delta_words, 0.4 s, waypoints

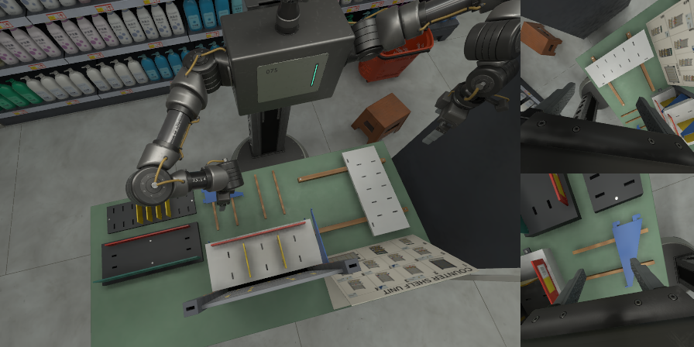R -168 1020 286, -19 98 -10, -16 7 98, 80. L 517 681 417, 0 100 0, -52 0 -85, 110. Base. Camera 1109, -1 93 36, 100 1 0

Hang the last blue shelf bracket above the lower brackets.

R left 24 down 55 away 44 tipaway 3 cw 7 tipleft 8 L right 0 B500500500
